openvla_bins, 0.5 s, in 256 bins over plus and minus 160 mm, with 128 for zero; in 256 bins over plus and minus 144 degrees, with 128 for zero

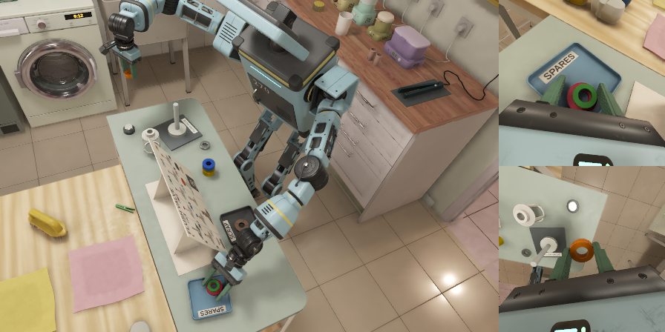R -482 -378 1482, -11 62 77, -79 -53 31, 40. L -125 414 1224, -60 79 10, -71 -58 39, 61. Base. Camera 1241, 11 -62 -78

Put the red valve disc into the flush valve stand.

128 128 128 128 128 128 79 131 130 127 128 128 128 140 128 128 128
